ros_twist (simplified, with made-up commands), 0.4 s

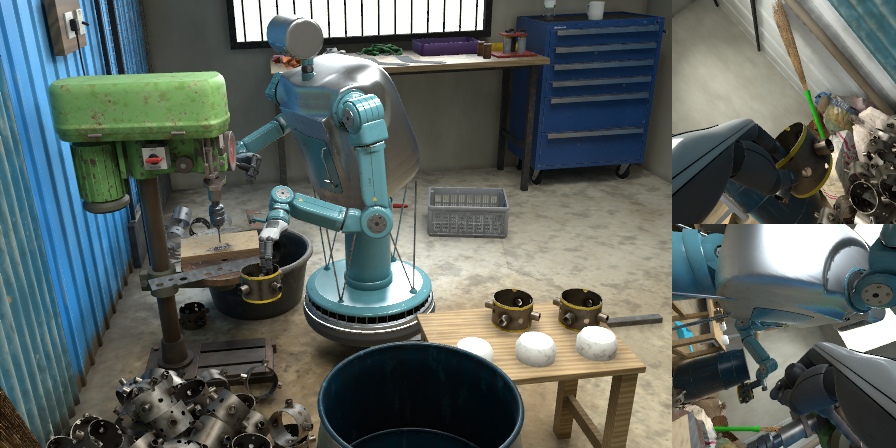R 312 -247 208, 47 72 -51, -29 67 68, 0, tips 13 49 121, 21 45 124, 3 50 126. L 509 274 135, 28 37 -89, -53 -72 -46, 0, tips 15 -38 125, 22 -50 125, 5 -56 125. Base. Camera 1140 1700 897, -47 -79 -38, -85 52 -4

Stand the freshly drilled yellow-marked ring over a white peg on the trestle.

right_twist: {linear: {x: 0.000, y: 0.000, z: 0.000}, angular: {x: 0.00, y: 0.00, z: 0.00}}
right_gripper: {position: 0.000}
right_thumb: {thumb_x: 0.000, thumb_y: 0.000, thumb_z: 0.000}
right_index: {index_x: 0.000, index_y: 0.000, index_z: 0.000}
right_middle: {middle_x: 0.000, middle_y: 0.000, middle_z: 0.000}
left_twist: {linear: {x: -0.081, y: 0.254, z: 0.028}, angular: {x: -0.01, y: 0.00, z: 0.56}}
left_gripper: {position: 0.000}
left_thumb: {thumb_x: 0.003, thumb_y: -0.001, thumb_z: 0.000}
left_index: {index_x: 0.000, index_y: 0.000, index_z: 0.000}
left_middle: {middle_x: 0.000, middle_y: 0.000, middle_z: 0.000}
cmd_vel: {linear: {x: 0.000, y: 0.000}, angular: {z: 0.000}}
